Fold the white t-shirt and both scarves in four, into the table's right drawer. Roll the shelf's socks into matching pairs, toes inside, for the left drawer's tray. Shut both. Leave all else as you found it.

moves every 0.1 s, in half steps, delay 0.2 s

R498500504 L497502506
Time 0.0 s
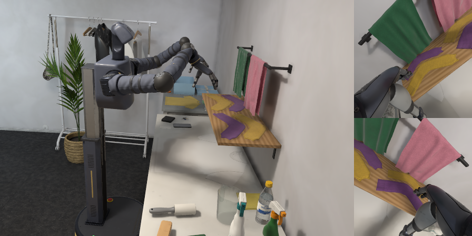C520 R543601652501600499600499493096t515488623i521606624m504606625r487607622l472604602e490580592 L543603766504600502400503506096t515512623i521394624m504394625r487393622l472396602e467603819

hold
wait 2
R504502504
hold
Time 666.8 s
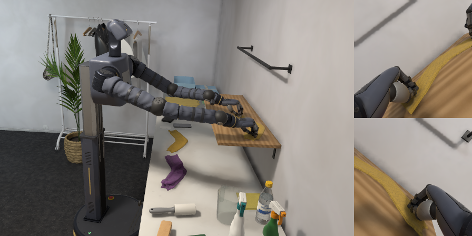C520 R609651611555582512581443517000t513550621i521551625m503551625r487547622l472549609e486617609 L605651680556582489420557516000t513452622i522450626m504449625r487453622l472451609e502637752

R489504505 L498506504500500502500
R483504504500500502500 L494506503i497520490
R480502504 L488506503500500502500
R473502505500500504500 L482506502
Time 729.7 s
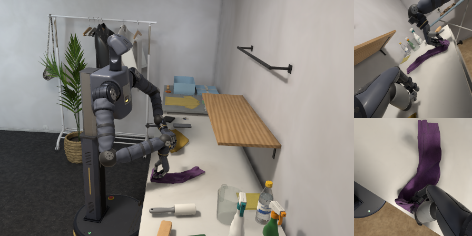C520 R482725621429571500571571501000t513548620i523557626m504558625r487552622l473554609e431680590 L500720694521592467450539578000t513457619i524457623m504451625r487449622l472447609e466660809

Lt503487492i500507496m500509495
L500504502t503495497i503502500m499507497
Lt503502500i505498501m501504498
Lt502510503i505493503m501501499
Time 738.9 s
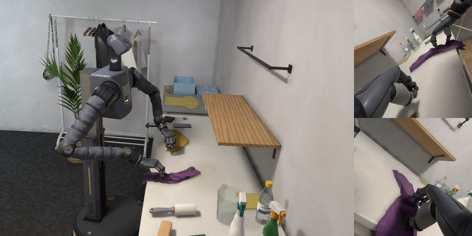C520 R486727622543590500590457501040t515520624i521574625m504574625r488575622l473577609e372675595 L500720694521592467450539578000t514459623i521450625m504450625r487449622l472447609e466660809

R498486502501500492500t500491500i500502500m500502500r500502500l500502500
R496476504501500490500
R496472504499500490500i500502500m500502500r500502500l500502500
R493476505499500488500t500503500
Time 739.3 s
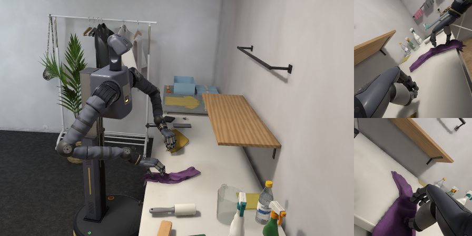C520 R486724622547588500588453500049t515512625i521576625m504576625r488576622l473579609e369675598 L500720694521592467450539578000t514459623i521450625m504450625r487449622l472447609e466660809

R487486505499500488500i500503500m500503500r500503500l500503500
R474492503501500486500
R458496502502500484500t499500500i500504500m500504500r500504500l500503500
R443500503500500484500t500499500
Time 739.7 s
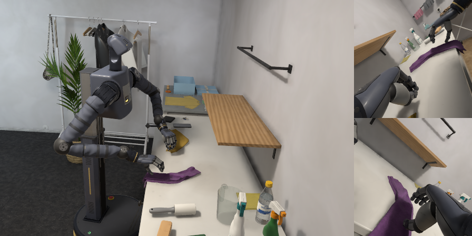C520 R484719622554584500584446501051t515513625i521578625m504578626r488579622l473581609e361674607 L500720694521592467450539578000t514459623i521450625m504450625r487449622l472447609e466660809

R435500504500500484500t500497500i500504500m500504500r500503500l500503500
R437502504500500484500i500502500r500502500
R443502505500500484500t500496500i500503500m500504500r500504500l500504500 Lt501498500
R455504504500500484500i500503500
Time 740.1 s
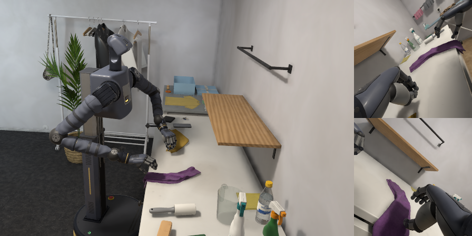C520 R472718622564577500577436500056t515512625i521582625m504582626r488582622l473584609e348669633 L500720694521592467450539578000t514459623i521450625m504450625r487449622l472447609e466660809

R468506503499500486500t500496500i500504500m500504500r500504500l500504500
R480516502501500486500t500496500i500504500m500504500r500504500l500501500e511512527
R485526505501498488500t500496500i500504500m501504500r500504500l500503499e518522518
R489536505501498488500t500495500i500505500m501504500r500505500l500504499e522526500
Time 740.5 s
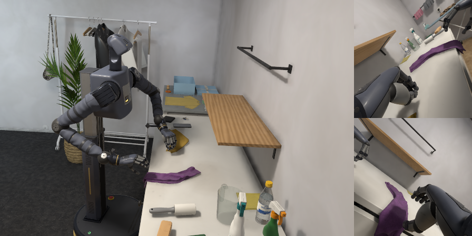C520 R463718621572569500569428500064t515508625i521586625m503586625r487587622l473589609e347667649 L500720694521592467450539578000t514459623i521450625m504450625r487449622l472447609e466660809

R491546505501500488500t500495500i500505500m500504500r500504500l499505498e522528480
R494554503499500488500t500495500i500505500m500505500r500505500l499505498e525534470
R496554502499500490500e526536464
R498536502501500494500l500501500e517524466
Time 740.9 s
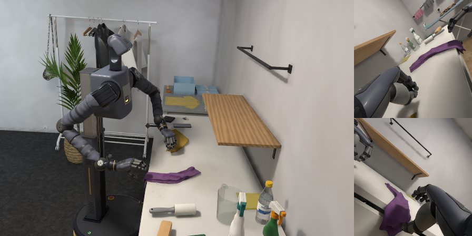C520 R461726622579562500562421500075t515502625i521592625m504591626r487592622l472593608e352672652 L500720694521592467450539578000t514459623i521450625m504450625r487449622l472447609e466660809

hold
Rl501500500
hold
R502504504t500496500i500504500m500504500r500504500l500503499
